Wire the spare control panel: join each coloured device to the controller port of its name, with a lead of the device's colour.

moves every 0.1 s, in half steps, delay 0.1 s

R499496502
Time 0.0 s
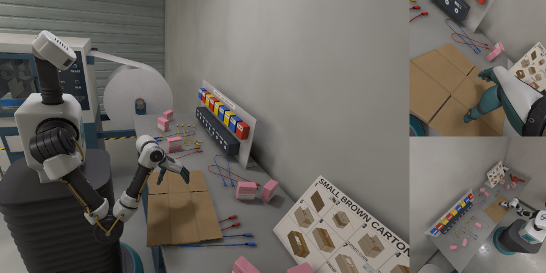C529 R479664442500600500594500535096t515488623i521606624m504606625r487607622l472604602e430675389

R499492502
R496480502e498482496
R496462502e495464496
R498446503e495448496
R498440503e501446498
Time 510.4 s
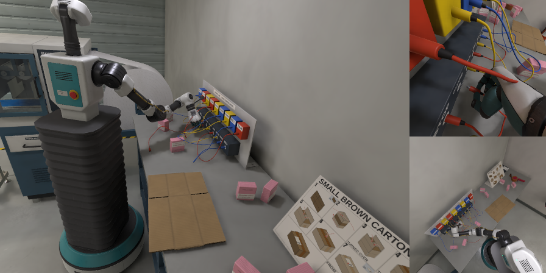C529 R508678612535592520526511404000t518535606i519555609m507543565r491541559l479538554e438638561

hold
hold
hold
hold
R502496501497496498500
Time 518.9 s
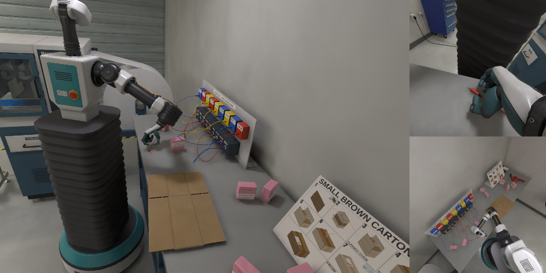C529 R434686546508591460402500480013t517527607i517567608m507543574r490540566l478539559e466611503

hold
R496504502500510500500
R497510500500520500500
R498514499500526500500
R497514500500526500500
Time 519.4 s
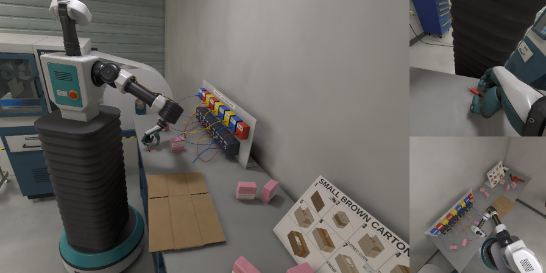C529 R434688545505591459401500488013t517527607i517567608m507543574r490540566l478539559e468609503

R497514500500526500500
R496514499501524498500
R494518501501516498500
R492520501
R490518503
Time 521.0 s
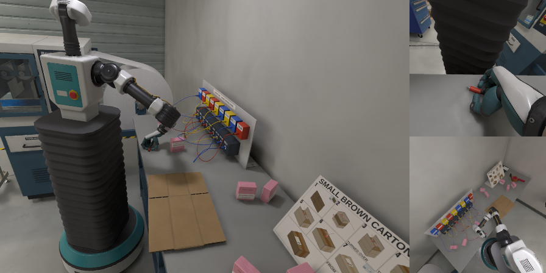C529 R431695545498591460400500507007t518531606i518563607m507543574r490540566l478539559e465612499

Rt499498501i500496501
Rt499497501i500496501
R500502500t499497500i500495500
Ri500495500
Ri500496500
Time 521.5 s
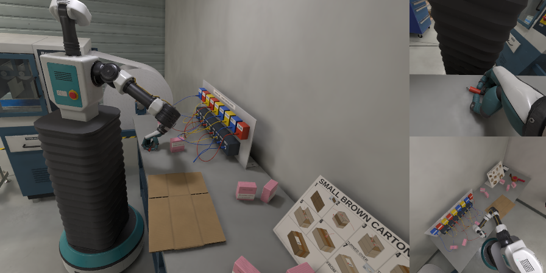C529 R431695545497592460400500507005t518530606i519556607m507543574r490540566l478539559e465612499

Rt499500500i500501500
Rt501511497i502491495m500500499r500500498l501500499
Rt502522490i504482487m500500497r500500497l501500497
Rt503528484i505476481
Rt503527483i505476480m500500497r500500497l501500497
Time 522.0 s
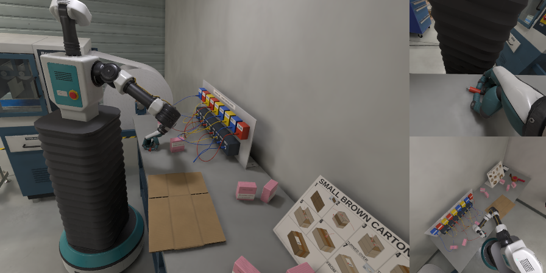C529 R432696545497591460400500507001t518533605i519554607m507543572r490540564l479539557e465612499

Rt503527482i506475480m500500497r500500497
Rm500500497l500500498
Ri506474479m500500497r500500497l500500498
hold
Rm500500497r500501498l501499500
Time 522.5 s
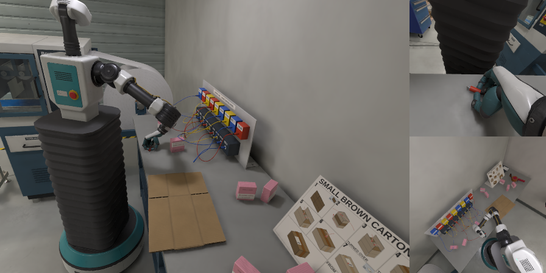C529 R432695545497592460400500507000t518535606i519555608m507543567r490540560l479539554e465612499

hold
hold
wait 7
R496488499487508500500
R496472499473516499500
R498444509460522502500
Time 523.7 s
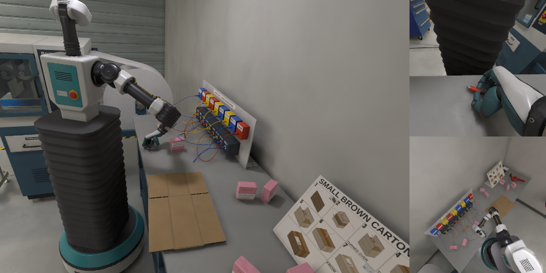C529 R431694545496589455401500510000t518535606i519555608m507543565r490541559l479538554e465612499

R500420523455526503500
R501402534455526503500
R502394542460522502500
R503390545465520503500
R504390546468520503500
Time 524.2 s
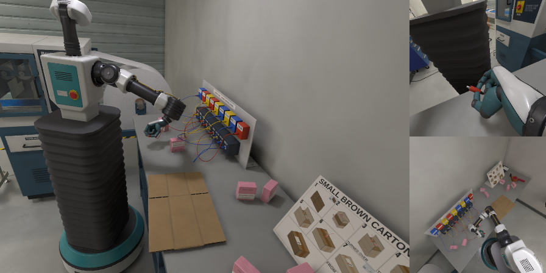C529 R432671551482568429405506529000t518535606i519555608m507543565r490541559l479538554e470606508

R507390549469520504500
R510390549472522503500
R513392548472522503500
R515394550475524503500
R517394549475524503500
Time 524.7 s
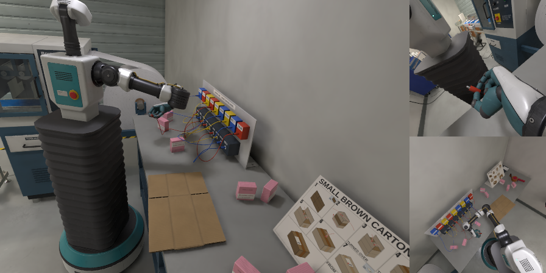C529 R434643563467548419411513544000t518535606i519555608m507543565r490541559l479538554e475595517

R520394549476526501500
R522394550476528501500
R526396551476532501500
R529398553476534501500
R532400556476538499500
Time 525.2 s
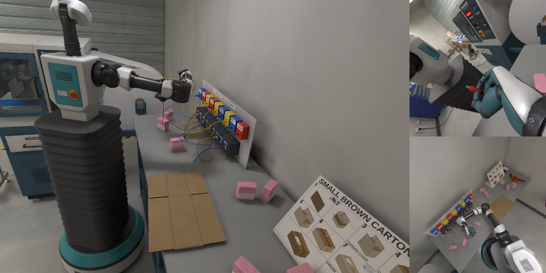C529 R439616576446530422424523561000t518535606i519555608m507543565r490541559l479538554e477587521

R537406557476542499500
R542408560476546499500
R546416564474548500500
R547426567473550499500
R549440571473554499500
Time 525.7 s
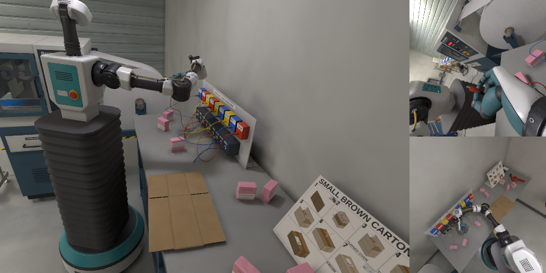C529 R449593592419517443452539579000t518535606i519555608m507543565r490541559l479538554e477586524

R547452573473554499500
R546466574473556499500
R543478575471556498500
R542494573472554496500
R536508574472552496500
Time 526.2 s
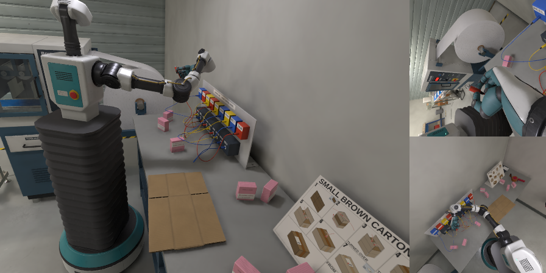C529 R461583612402509484493559580000t518535606i519555608m507543565r490541559l479538554e476589530

R534522573470554497500
R533532572470554497500
R531542570471554495500
R528548565472554496500
R526556561472556496500
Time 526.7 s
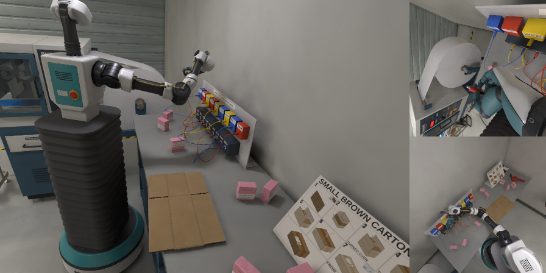C529 R471591632405513527527577558000t518535606i519555608m507543565r490541559l479538554e475595536

R524562557472556496500
R522566553472554496500
R520568549472556496500
R519570543474556497500
R518574539477558497500
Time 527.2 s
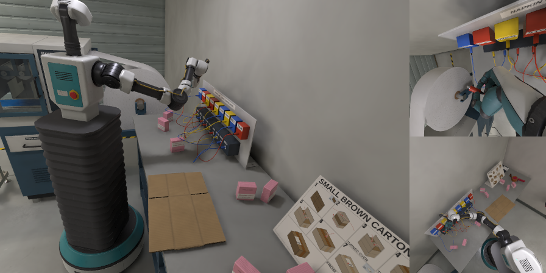C529 R479608648428526564548586519000t518535606i519555608m507543565r490541559l479538554e470606543

R515574532477558497500
R515572527477556497500
R513570523478556498500
R512570520478558498500
R513566515480558497500
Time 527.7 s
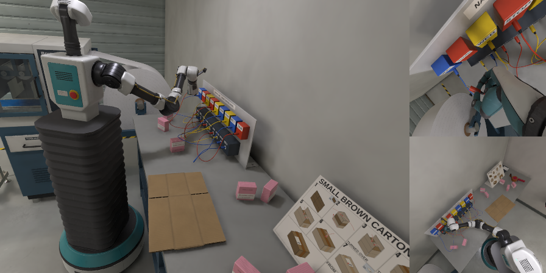C529 R485628656466542584548585477000t518535606i519555608m507543565r490541559l479538554e458622555

R515562514480558497500
R519556512480558497500
R523546510481556495500
R527534508484552495500
R526524505485546496500
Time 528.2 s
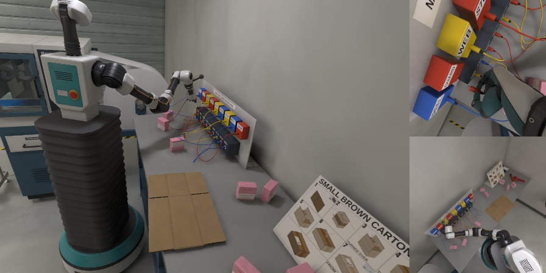C529 R493643660510556582530577444000t518535606i519555608m507543565r490541559l479538554e441628571

R522514504488536499500
R514506501491526498500
R506500499
R500498497
hold
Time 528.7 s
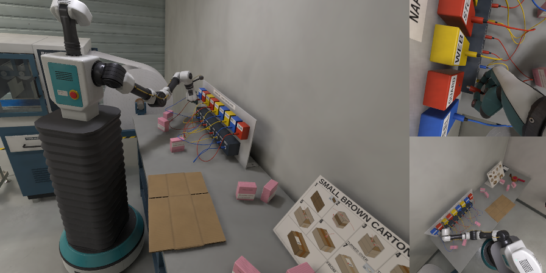C529 R498646661529562573516572432000t518535606i519555608m507543565r490541559l479538554e435623581

hold
hold
hold
R498496499
R500496497
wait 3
R501496498497498498500
R506494499492496497500
